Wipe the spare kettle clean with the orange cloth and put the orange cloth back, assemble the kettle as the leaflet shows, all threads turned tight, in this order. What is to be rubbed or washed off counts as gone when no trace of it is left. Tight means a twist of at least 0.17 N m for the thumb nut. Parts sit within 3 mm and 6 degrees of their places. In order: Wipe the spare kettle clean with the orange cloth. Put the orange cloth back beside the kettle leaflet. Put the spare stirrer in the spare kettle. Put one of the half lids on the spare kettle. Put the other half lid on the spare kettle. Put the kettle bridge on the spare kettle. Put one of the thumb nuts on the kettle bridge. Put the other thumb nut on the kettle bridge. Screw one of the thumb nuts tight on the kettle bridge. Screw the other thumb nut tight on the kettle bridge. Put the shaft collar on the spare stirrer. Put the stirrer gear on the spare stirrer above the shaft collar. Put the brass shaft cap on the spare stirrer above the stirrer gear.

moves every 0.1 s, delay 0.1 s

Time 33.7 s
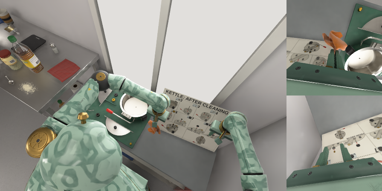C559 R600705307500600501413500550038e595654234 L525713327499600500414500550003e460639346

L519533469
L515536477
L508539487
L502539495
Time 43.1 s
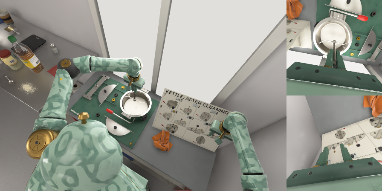C559 R600705307500600501413500550038e595654234 L493693372500600500414500551008e421629360

L501526501500500500500
L499525500
L499520500
L499513500
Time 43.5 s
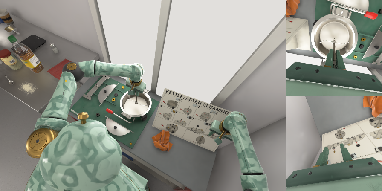C559 R600705307500600501413500550038e595654234 L493704373500600500414500551008e422635360

L499508500
L499503500
hold
hold
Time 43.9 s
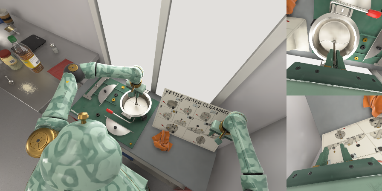C559 R600705307500600501413500550038e595654234 L493706373500600500414500551008e422637360

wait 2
L498504495
L497509491
L498510493
L499509497
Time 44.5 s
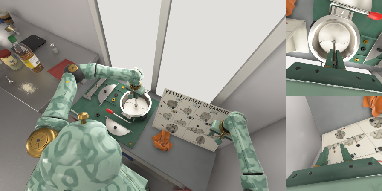C559 R600705307500600501413500550038e595654234 L492710370500600500414500551008e422638361

L500507498
L500505499
hold
L499500500
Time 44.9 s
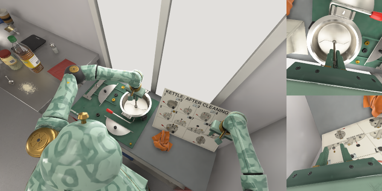C559 R600705307500600501413500550038e595654234 L492712370500600500414500551008e422640361

hold
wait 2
L500500499
L500501499
L500501500
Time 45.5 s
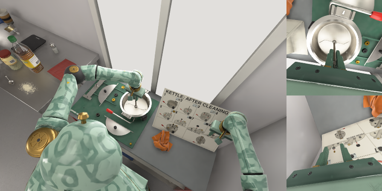C559 R600705307500600501413500550038e595654234 L492713370500600500414500551008e422640361

L500501500500500500522
hold
hold
hold
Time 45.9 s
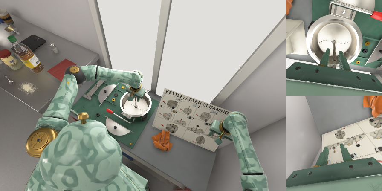C559 R600705307500600501413500550038e595654234 L492713370500600500414500551030e422640361

L499498500
L499491499
L500484500
L502483502
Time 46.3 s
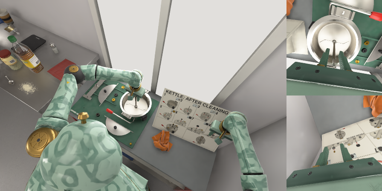C559 R600705307500600501413500550038e595654234 L492710370500600500414500551030e422638361

L504485507500500500512
L506486515
L506487523
L501492528
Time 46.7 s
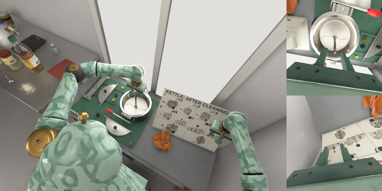C559 R600705307500600501413500550038e595654234 L495704377500600500414500551042e425636360

L493498529
L481506527
L470513526
L463518524
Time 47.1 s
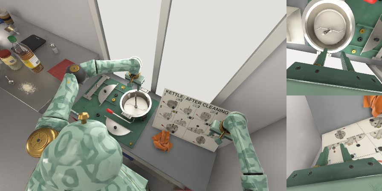C559 R600705307500600501413500550038e595654234 L487706389500600500414500551042e421639361

L459521521e471509501
L456522518
L455523515
L454522513
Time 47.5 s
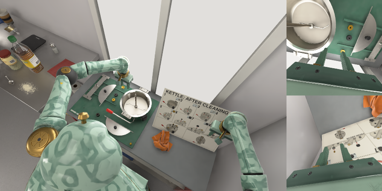C559 R600705307500600501413500550038e595654234 L469716398501600500414501551042e408644361

L453521511
L452519509500499500500
L451516506
L455512503
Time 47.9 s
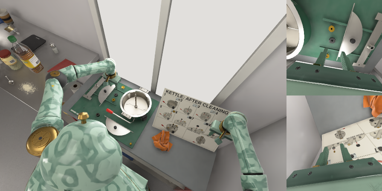C559 R600705307500600501413500550038e595654234 L445725403501600500414501550042e393649358

L460509500
L470511498
L481514498
L491514499
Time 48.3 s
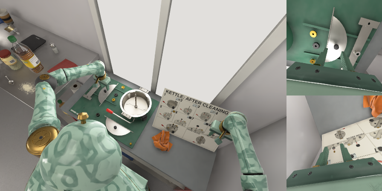C559 R600705307500600501413500550038e595654234 L434731402501600500413501550042e384651355

L497510500
L500505499
hold
hold
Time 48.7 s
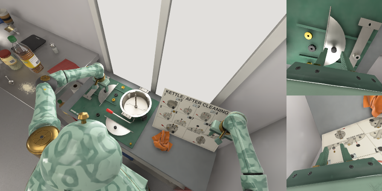C559 R600705307500600501413500550038e595654234 L433733402500600500413501550042e384652355

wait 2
L501506500
L501511500
L501511500
L500508500
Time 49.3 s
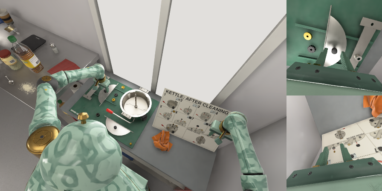C559 R600705307500600501413500550038e595654234 L434736402500600500413501550042e386654355

L500505500
L500502500
L500501500
hold
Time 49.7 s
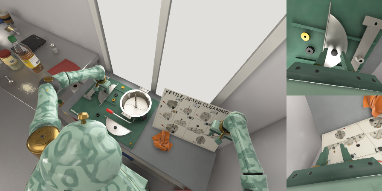C559 R600705307500600501413500550038e595654234 L434738403500600500414501550042e386655355

L500500499500500500460
L499499499500500500460
L499499499500500500475e501496501
L500499500
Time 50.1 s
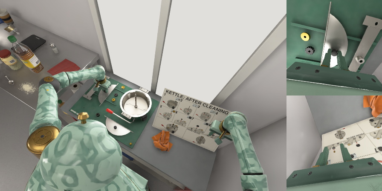C559 R600705307500600501413500550038e595654234 L434739402500600500413501550019e386654355

hold
hold
hold
L500492499
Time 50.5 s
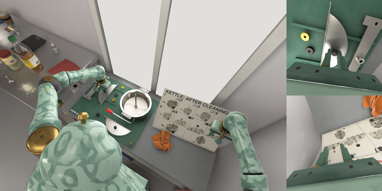C559 R600705307500600501413500550038e595654234 L434738403500600500414501550019e387654355

L502485498
L510480496
L519477493
L528474488499500499500
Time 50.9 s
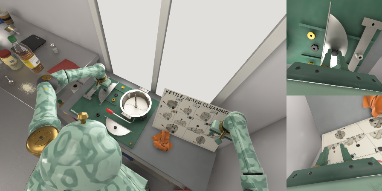C559 R600705307500600501413500550038e595654234 L438731401500600500413500550019e386651356

L534472485499500498500
L537472483499500498500
L538473481498500498500
L538473479498500498500
